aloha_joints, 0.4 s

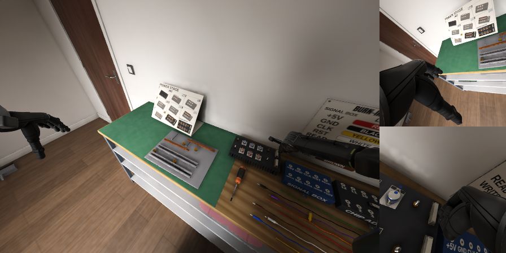R joints 84 70 -117 76 51 -45 87, 516 -573 84, 0 0 -100, 60 -80 0, 0, tips 18 37 67, 13 51 107, 5 37 63, -9 33 56, -19 32 50. L joints 156 84 -130 127 86 -80 42, 426 330 404, 0 0 -100, -100 0 0, 81, tips 13 10 103, 18 -89 104, 3 -90 105, -11 -90 102, -24 -88 86. Torso joints 836. Base. Camera 139 -12 663, 75 -10 -65, -13 -99 0
[2.724, 1.474, -2.260, 2.215, 1.498, -1.396, 0.731, 1.00, 0.013, 0.010, 0.103, 0.018, -0.089, 0.104, 0.003, -0.090, 0.105, -0.011, -0.090, 0.102, -0.024, -0.088, 0.086, 1.462, 1.227, -2.050, 1.321, 0.889, -0.782, 1.517, 0.00, 0.018, 0.037, 0.067, 0.013, 0.051, 0.107, 0.005, 0.037, 0.063, -0.009, 0.033, 0.056, -0.019, 0.032, 0.050, 0.836, 0.000, 0.000, 0.000]

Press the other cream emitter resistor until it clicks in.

[2.721, 1.473, -2.262, 2.214, 1.495, -1.392, 0.732, 1.00, 0.013, 0.010, 0.103, 0.018, -0.089, 0.104, 0.003, -0.090, 0.105, -0.011, -0.090, 0.102, -0.024, -0.088, 0.086, 1.463, 1.356, -2.040, 1.599, 0.730, -0.898, 1.668, 0.00, 0.018, 0.037, 0.067, 0.014, 0.040, 0.104, 0.005, 0.037, 0.062, -0.008, 0.034, 0.056, -0.019, 0.032, 0.050, 0.837, 0.000, 0.000, 0.000]
